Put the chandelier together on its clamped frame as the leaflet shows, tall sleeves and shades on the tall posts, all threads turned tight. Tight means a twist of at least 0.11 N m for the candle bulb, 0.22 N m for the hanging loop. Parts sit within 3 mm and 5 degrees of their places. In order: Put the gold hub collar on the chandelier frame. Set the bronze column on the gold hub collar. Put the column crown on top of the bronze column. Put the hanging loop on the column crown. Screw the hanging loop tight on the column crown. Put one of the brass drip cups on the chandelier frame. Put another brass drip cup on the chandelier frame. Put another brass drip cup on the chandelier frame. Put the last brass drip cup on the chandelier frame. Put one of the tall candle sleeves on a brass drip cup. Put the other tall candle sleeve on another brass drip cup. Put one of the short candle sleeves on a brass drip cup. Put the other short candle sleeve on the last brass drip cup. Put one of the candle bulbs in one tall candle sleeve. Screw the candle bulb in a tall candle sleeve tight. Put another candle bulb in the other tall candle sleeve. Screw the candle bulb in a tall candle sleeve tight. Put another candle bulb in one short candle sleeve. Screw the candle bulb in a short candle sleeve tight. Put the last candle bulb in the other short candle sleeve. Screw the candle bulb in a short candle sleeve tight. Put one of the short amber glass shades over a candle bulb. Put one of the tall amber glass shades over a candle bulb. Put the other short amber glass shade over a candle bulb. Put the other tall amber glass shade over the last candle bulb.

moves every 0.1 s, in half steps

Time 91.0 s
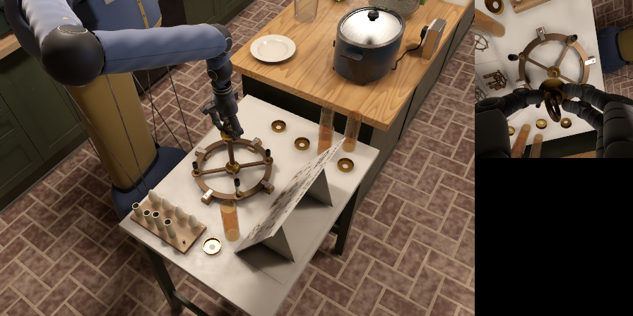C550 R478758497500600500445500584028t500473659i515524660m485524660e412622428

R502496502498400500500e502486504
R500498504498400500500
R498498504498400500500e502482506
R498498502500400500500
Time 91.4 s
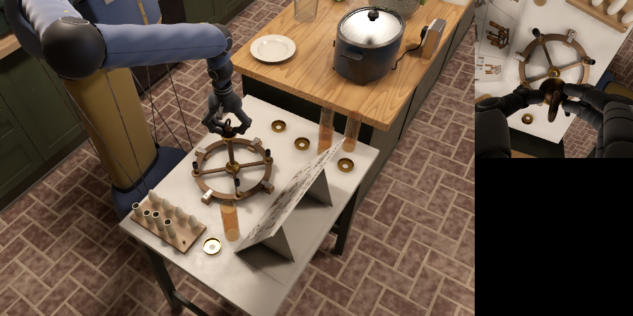C550 R478758497500600500401500516028t500474659i515524660m485524660e413619430

R500496502500398500500
R500498502498400500500e502486504
R500498504498400500500
R500496504500400500500e503480508
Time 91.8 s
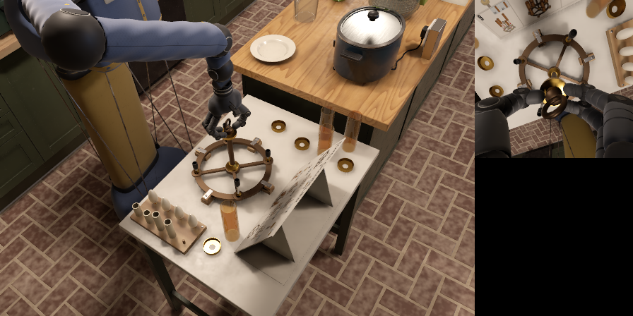C550 R479758497500600500416500446028t500474659i515524660m485524660e414615431

R500498504500400500500
R500496504498398500500
R498498504498400500500e505484508
R498496502500400500500
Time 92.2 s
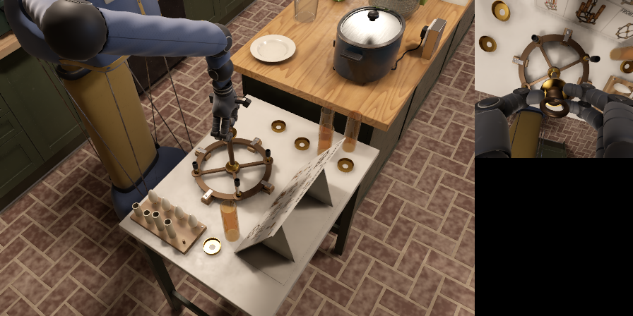C550 R479758497500600500465500406028t500474659i515524660m485524660e415611434

R498496502500400500500e503482510
R498498504498398500500
R500498504498398500500
R500498504498400500500e507484512
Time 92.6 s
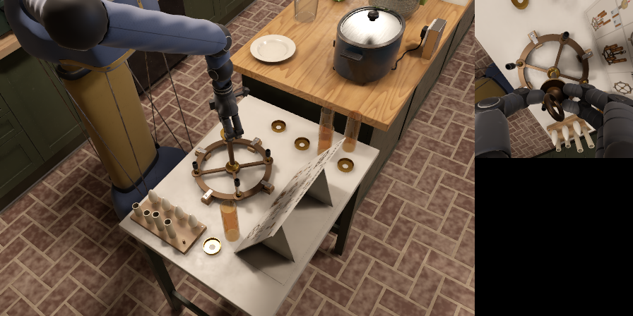C550 R479758498501600500546500411028t500474659i515524660m485524660e417607436

R498496502500430500500
R498496502500468500500
hold
hold
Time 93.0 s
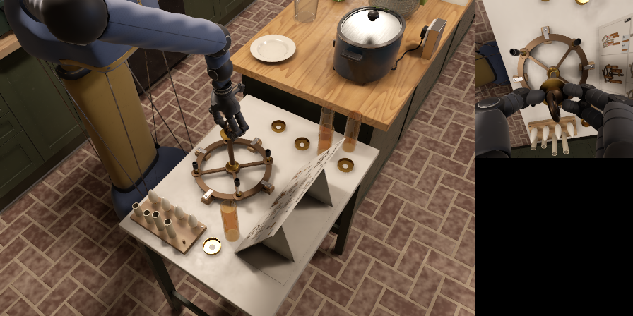C550 R479758497501600500565499424028t500474659i515524660m485524660e417604437

R500498504500506500500i500498500m500498500e497514492
R500498504500512500500i500495500m500495500e493526484
R498498504500516500500i500495500m500495500e488538479
R498498502500524500500i500495500m500495500
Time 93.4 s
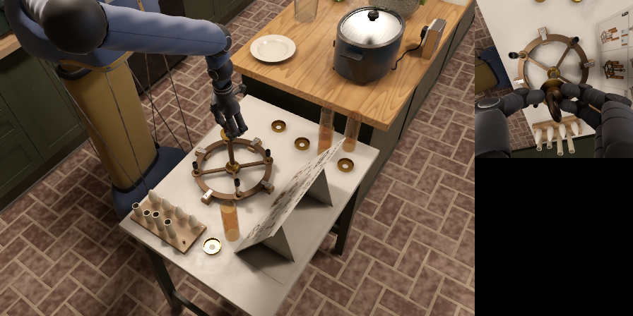C550 R479758498501600500558500419024t500474659i515520660m485520661e416608435

R500498502500554500500i500495500m500495500
R500498502500582500500i500495500m500500499
R498498504500596500500t500501500i500499500m500499499
R498498502500600500500t500504499i500499499m500496498e491522487
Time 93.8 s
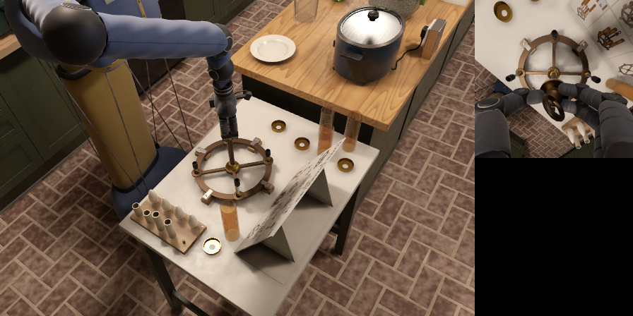C550 R479758497500600500503500400022t500474659i515517661m485520661e415613432

R496498502500600500500t500507497i500496497m500493497
R496498504500600500500t500509496i500495497m500492497
R496498504500600498500t500508496e491524487
R496496504500600498500t500508497i500493497m500491497
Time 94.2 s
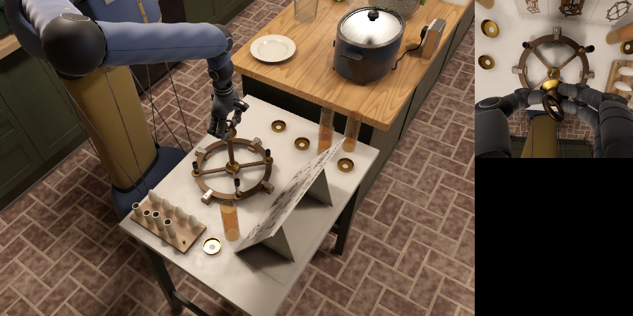C550 R479758497500600500436500423019t500476658i515516660m485519660e413617430

R496496504502598500500e491518491
R496498504502600500500m500491496
R498498506500600498500t500508496
R498498506500600498500e493522490
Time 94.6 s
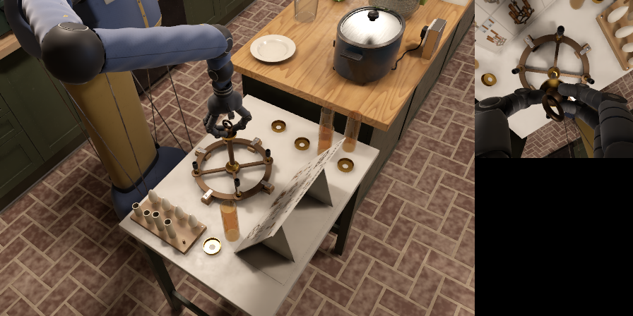C550 R479758497500600500403500477019t500476659i515516660m485519661e412621429

R498498506500600498500
R498498506500600498500
R500496506502598498500e491520493
R500498506502600498500
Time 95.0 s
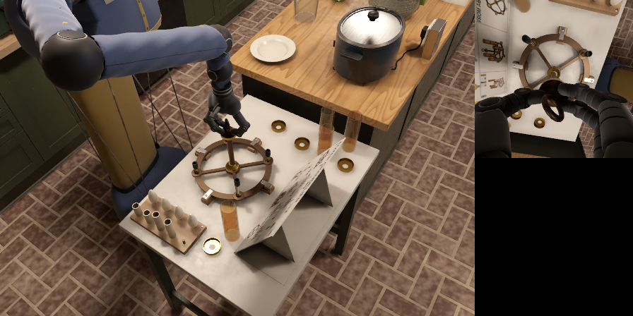C550 R478758497500600500416500555019t500476659i515516660m485519661e411625427

R500498506500600498500
R500496506500600500500e496516494
R502496506500598500500
R502498506500596498500e498502498
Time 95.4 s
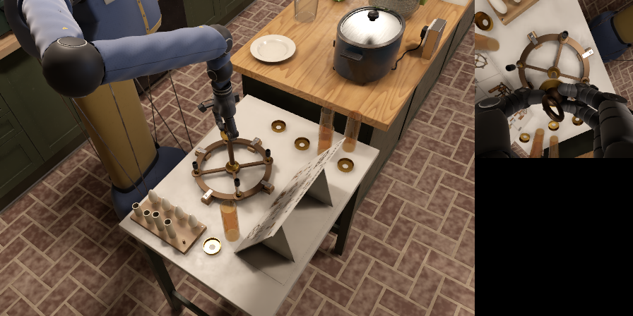C550 R478758497500600500474500597019t500476659i515516660m485519661e410628426

R502496506500594498500e498498498
R502496504500592500500
R502496504500596500500e496516494
R502496504500598498500
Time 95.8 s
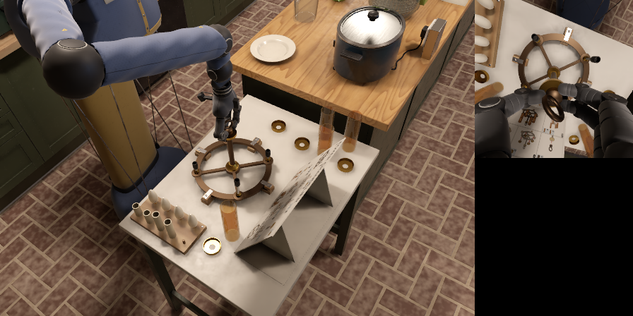C550 R478758498500600500542500591019t500476659i515516660m485519661e410629426

R502496504500598498500e496512496
R502496502500600500500
R502496502500600500500
R502496502500600500500e493520492
